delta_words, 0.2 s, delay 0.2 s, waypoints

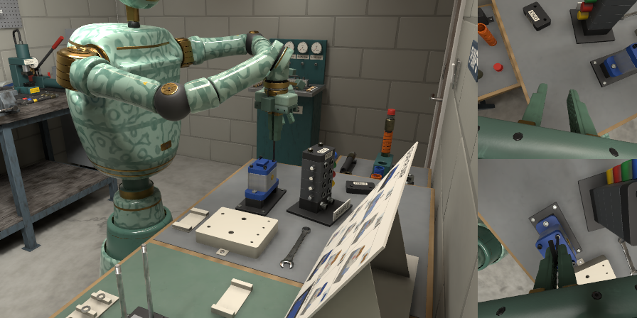R 99 316 1015, 0 100 0, 74 0 -67, 5. L 156 330 1227, 30 82 -49, -85 0 -52, 30. Base. Camera 506, 0 35 93, 100 0 0

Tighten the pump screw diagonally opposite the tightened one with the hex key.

R right 1 down 2 near 1 cw 47 close 5 L right 1 down 1 B500500500
